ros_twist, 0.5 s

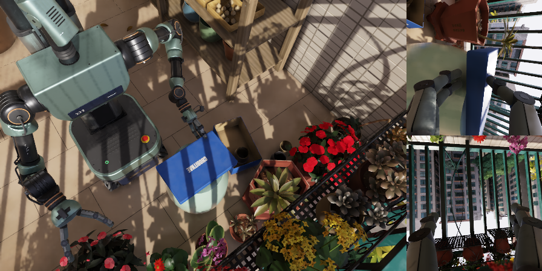R 572 -250 708, 92 14 -37, -15 99 1, 126, tips 0 -75 146, 12 74 147, -12 74 147. L 396 329 458, 92 0 -39, 39 0 92, 44, tips 0 31 146, 12 -30 146, -12 -30 147. Camera 827 -22 1633, -33 27 -90, 59 81 3

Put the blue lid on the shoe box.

right_twist: {linear: {x: 0.000, y: 0.000, z: 0.000}, angular: {x: 0.00, y: 0.00, z: 0.00}}
right_gripper: {position: 0.126}
right_thumb: {thumb_x: 0.000, thumb_y: 0.000, thumb_z: 0.000}
right_index: {index_x: 0.000, index_y: 0.000, index_z: 0.000}
right_middle: {middle_x: 0.000, middle_y: 0.000, middle_z: 0.000}
left_twist: {linear: {x: 0.000, y: 0.000, z: 0.000}, angular: {x: 0.00, y: 0.00, z: 0.00}}
left_gripper: {position: 0.035}
left_thumb: {thumb_x: 0.000, thumb_y: 0.001, thumb_z: 0.000}
left_index: {index_x: 0.000, index_y: 0.016, index_z: 0.000}
left_middle: {middle_x: 0.000, middle_y: 0.016, middle_z: 0.000}
